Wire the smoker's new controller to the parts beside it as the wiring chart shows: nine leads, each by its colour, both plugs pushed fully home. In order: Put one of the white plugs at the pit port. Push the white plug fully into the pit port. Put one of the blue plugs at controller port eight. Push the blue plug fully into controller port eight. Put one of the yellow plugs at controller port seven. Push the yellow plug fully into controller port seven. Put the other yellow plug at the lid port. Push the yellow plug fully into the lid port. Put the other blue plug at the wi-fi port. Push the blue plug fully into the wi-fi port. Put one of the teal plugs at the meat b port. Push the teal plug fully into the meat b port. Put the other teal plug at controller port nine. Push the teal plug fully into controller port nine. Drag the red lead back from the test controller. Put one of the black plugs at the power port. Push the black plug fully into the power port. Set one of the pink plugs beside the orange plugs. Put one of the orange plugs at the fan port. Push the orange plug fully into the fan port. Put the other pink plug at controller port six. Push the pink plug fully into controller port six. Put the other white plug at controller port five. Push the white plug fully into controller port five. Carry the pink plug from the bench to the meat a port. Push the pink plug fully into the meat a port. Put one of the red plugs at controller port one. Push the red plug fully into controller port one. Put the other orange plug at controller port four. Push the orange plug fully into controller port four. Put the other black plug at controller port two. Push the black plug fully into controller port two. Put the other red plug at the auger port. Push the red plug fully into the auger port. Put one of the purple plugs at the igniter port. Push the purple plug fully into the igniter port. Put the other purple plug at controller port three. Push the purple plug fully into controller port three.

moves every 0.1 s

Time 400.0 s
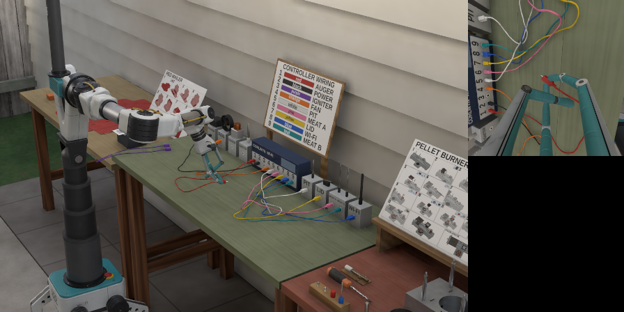C524 R486822905542591504410542493038t500553654i510506701m490506701e422732824

R491499576500488500500
R492499576500488500500
R492499575500488500500
R491500576500489500500
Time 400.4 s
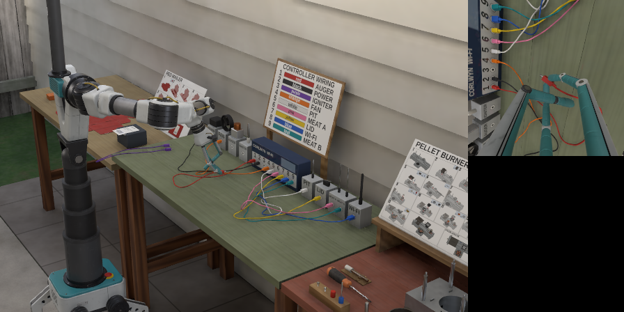C524 R484822929541591508411542481038t500553654i510506701m490507701e438727841

R491500576500489500500e535493559
R491500576501489500500e531492561
R492500576501489500500
R492499576501488500500
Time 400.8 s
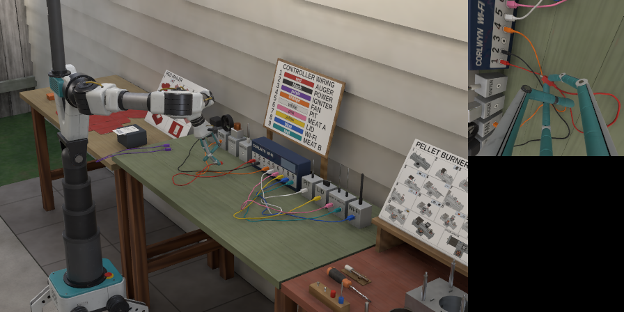C524 R482822953540591513414542471038t500553654i510506701m490507701e449724861

R492499576500488500500
R491499576500488500500
R491500575500489500500e513503563
R491500576501489500500e509502561
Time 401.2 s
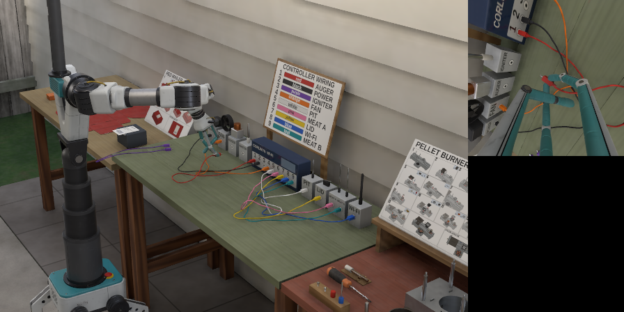C524 R480823977538591518418542460038t500553654i510506701m490507701e454724881

R493502575501489500500
R500509571501489500500
R509516563501490499500
R519520550
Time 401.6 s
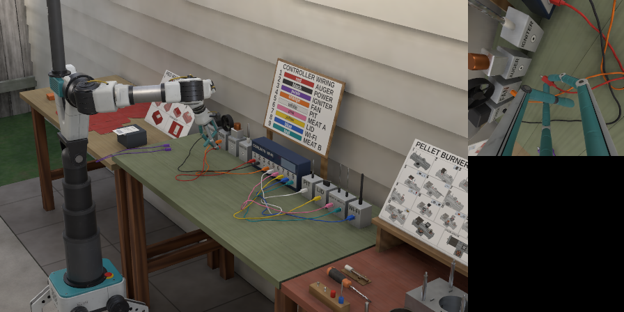C524 R479825999535591522423541451038t500553654i510506701m490507701e456727900

R525521536
R524516524
R520509515
R512504509
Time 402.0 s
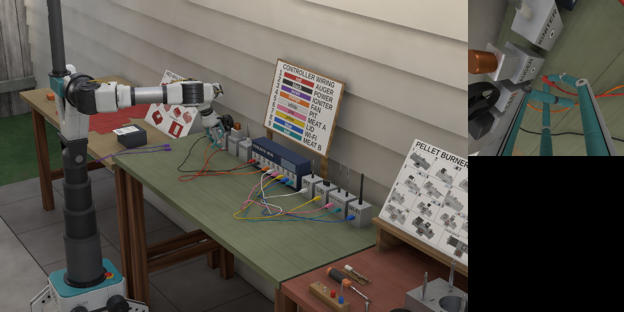C524 R487831999535591523425542449038t500553654i510506701m490507701e455733909

hold
hold
hold
hold
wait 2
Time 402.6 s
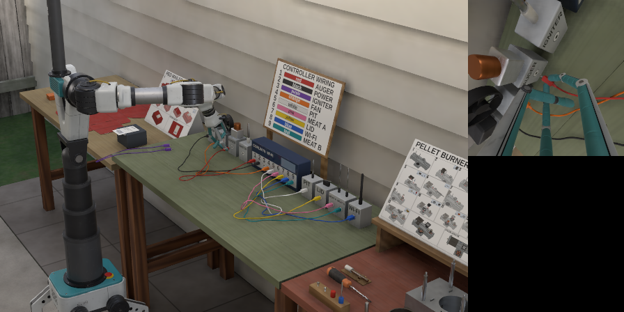C524 R488831999535591524425542449038t500553654i510506701m490507701e455733910

hold
hold
R498499500
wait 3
R500498502500501500500
R502497504500502499500
R504497506
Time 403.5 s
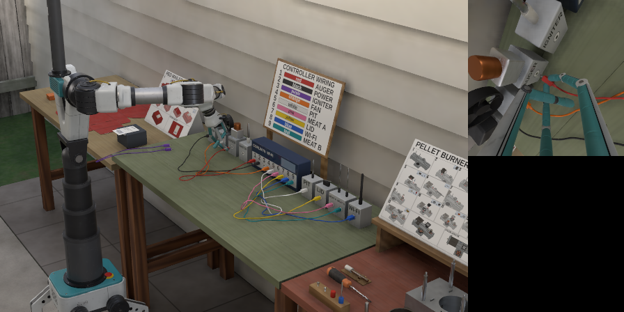C524 R489831999536590524424543450038t500553654i510506701m490507701e455733911

R505498506
R506498505
R506497505
R506497505
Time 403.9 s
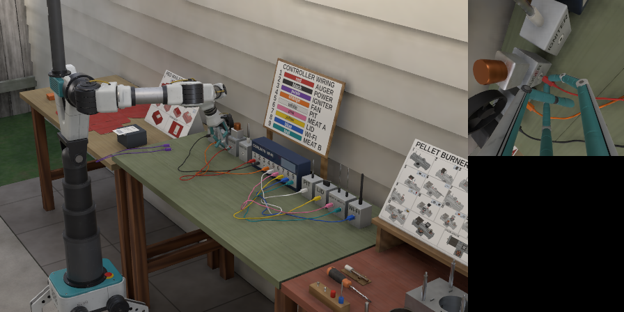C524 R491831999536590523424543451039t500553654i510507701m490508701e455734912

R506496506
R506497506
R506497505
hold
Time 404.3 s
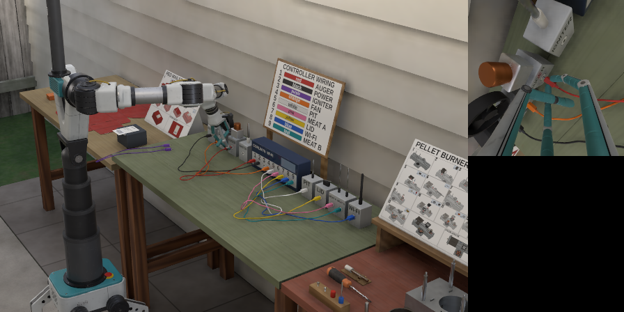C524 R492830999536591523424542450043t500553654i510511702m490512701e455734914

hold
R500499501
R498500500
R498500499
